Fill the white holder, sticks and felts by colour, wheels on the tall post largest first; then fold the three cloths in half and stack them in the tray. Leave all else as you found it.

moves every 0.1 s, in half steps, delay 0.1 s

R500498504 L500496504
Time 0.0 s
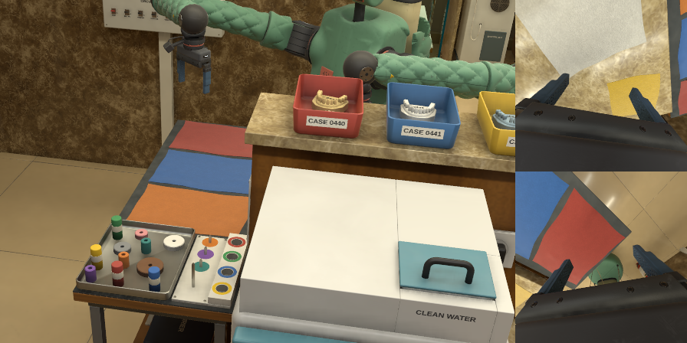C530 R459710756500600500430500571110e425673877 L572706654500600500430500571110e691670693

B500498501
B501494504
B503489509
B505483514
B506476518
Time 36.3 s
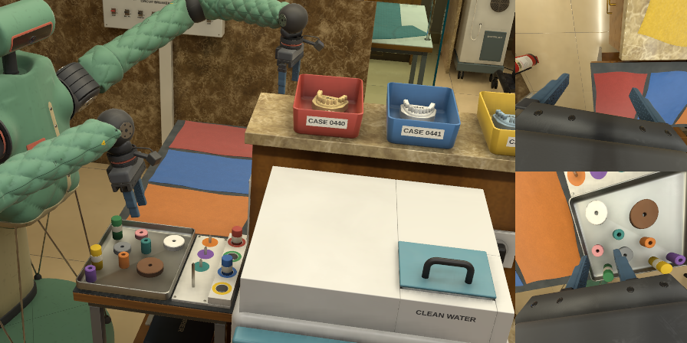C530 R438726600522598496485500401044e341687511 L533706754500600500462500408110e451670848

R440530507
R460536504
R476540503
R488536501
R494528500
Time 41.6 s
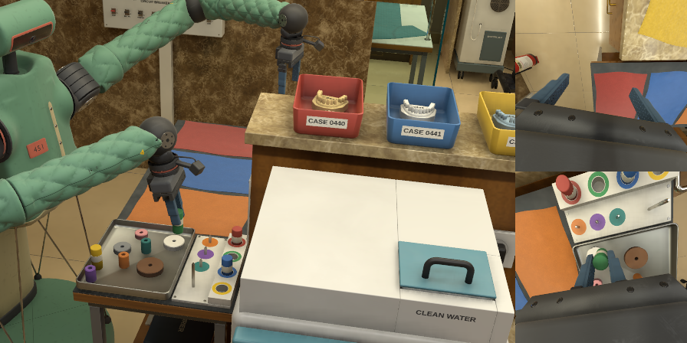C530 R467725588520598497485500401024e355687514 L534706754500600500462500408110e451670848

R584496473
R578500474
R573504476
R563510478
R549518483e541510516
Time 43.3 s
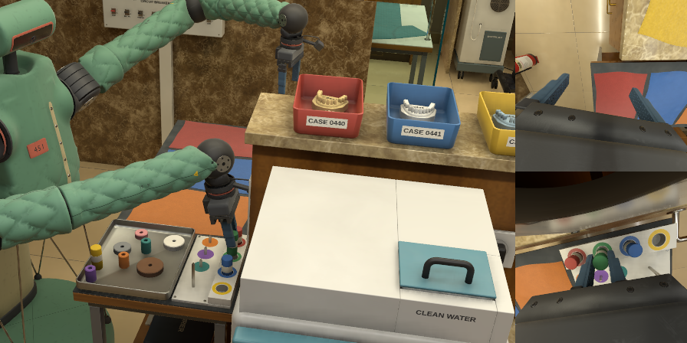C530 R497732578521598496485500401024e374689521 L533706754500600500462500408110e451670848

R498506498
R498508498
R498510498
R498512498
R498512498
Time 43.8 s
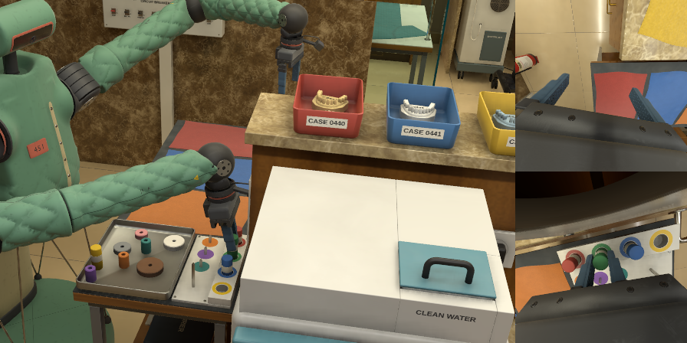C530 R497734578521598496485500401024e374690521 L533706754500600500462500408110e451670848

R496512500
R496510500
R496510500
R498506498
R498504498
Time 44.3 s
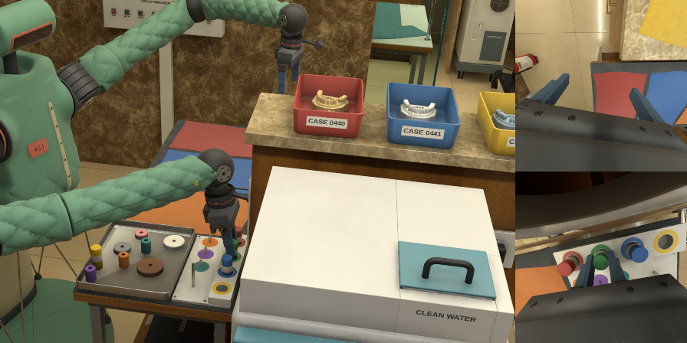C530 R497738578521598496485500401024e374692520 L533706754500600500462500408110e451670848

hold
hold
R496498500500500500520
hold
hold
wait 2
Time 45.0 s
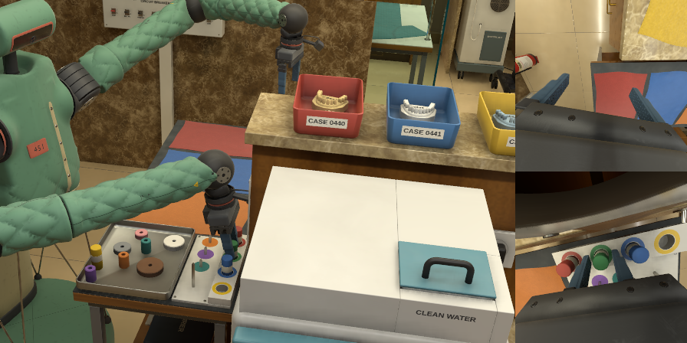C530 R497739578521598496485500401044e374692520 L533706754500600500462500408110e451670848

hold
R498490500
R496482500
R492468500
R486458499e500480504
R470452500e490480499
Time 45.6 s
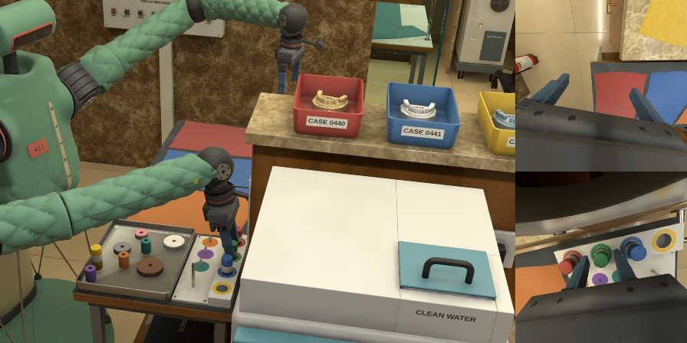C530 R497736578521598496485499401044e374691520 L534706754500600500462500408110e451670848

R452452499500500500497e478488493
R430466496e457498482
R414478493e441500477
R400488488502500500500
R398494488
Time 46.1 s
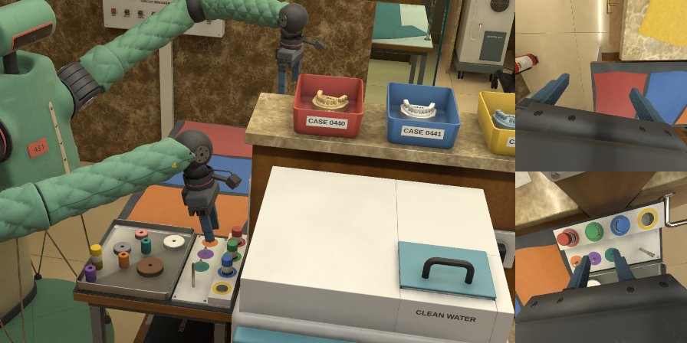C530 R483726578521598496485499401041e362687516 L533706754500600500462500408110e451670848

R397496486
R395498486e419514477
R393498488500500502497e415514479
R396496488e417514483
R395498486e413520485
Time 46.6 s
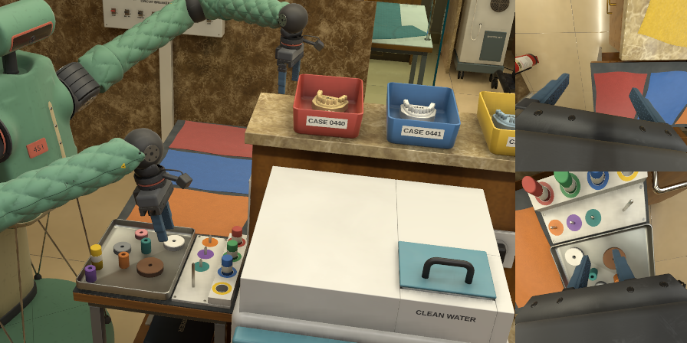C530 R457726575521598496485500401041e339690510 L533706754500600500462500408110e451670848

R399498486e414518489
R399500486
R402506489
R416518491
R432528492
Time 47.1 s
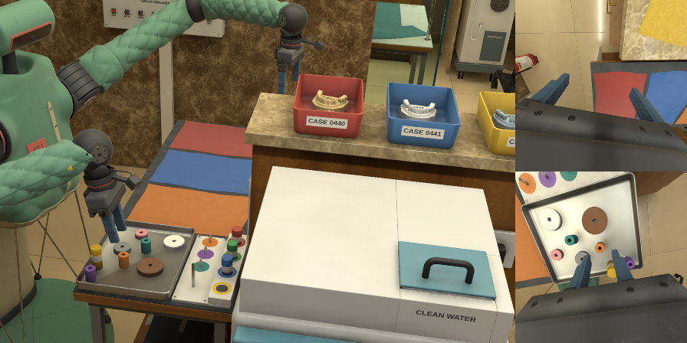C530 R433726572521598496485500401038e314696507 L533706754500600500462500408110e451670848

R456536496
R474540497
R488538499
R494532500
R498520502
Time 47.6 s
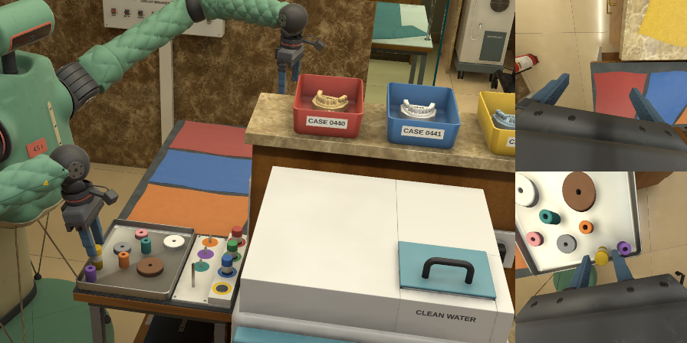C530 R420736570521598497485500401038e302702507 L533706753500600500462500408110e451670848

R498512500
R498504500
hold
hold
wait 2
R498498500502500500497
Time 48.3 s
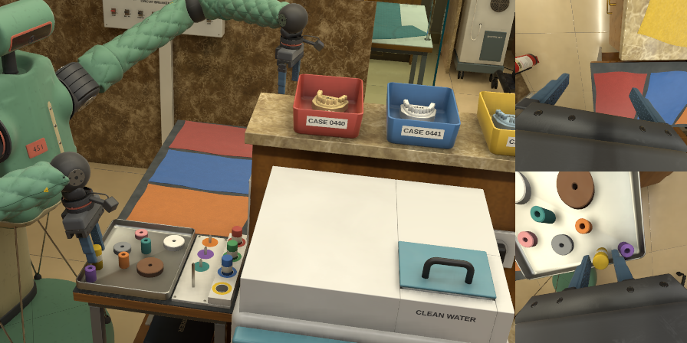C530 R420739570520598497485500401038e302703507 L533706753500600500462500408110e451670848

hold
hold
R498496500498500500497
hold
R498498502500500498497
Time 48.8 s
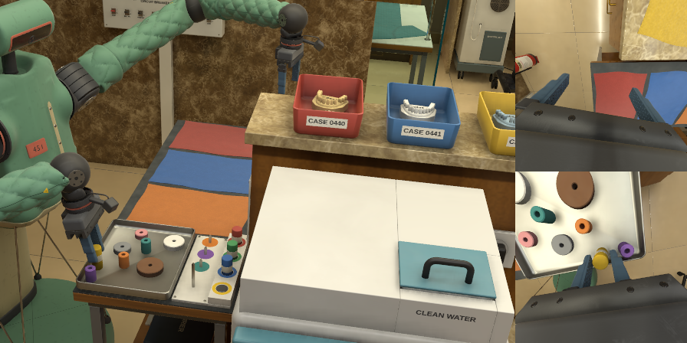C530 R420739570520598497485500401032e301703507 L533706753500600500462500408110e451670848

hold
R498498500500500500497
hold
R498496500500500500497
hold
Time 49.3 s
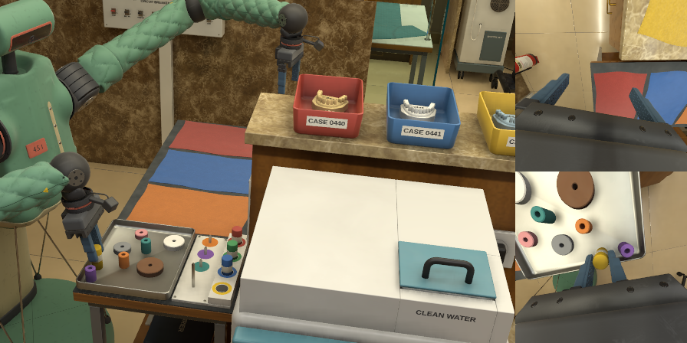C530 R420739570521598497485500401026e301703507 L533706753500600500462500408110e451670848

R498498500500500500497
hold
hold
R498498502500500500497
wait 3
R498490500
R498482500
R498468500
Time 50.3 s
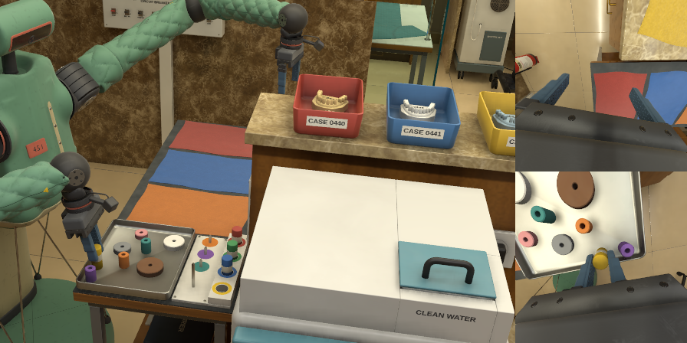C530 R420739570520598497485500401024e302703507 L533706753500600500462500408110e451670848

R500458500e514480501
R510450499
R522444493
R541446488
R559452481
